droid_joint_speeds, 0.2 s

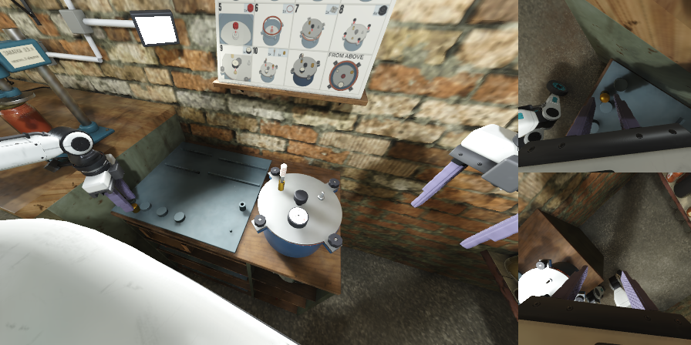R joints 106 47 -92 105 -77 97 99, 440 -216 268, 0 0 -100, -66 -75 0, 80. L joints 83 106 -104 101 88 -70 -48, 263 589 62, 0 0 -100, 69 73 0, 44. Torso joints 317. Base. Head 25 46. Camera 143 34 567, 63 29 -72, 42 -91 0

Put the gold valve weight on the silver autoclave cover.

[0.00, 0.00, 0.00, 0.01, 0.00, 0.00, 0.00, 0.37, -0.10, -0.10, -0.19, -0.13, 0.06, 0.30, -0.04, 0.65, 0.000, 0.000, 0.000, 0.00, 0.00, 0.00]
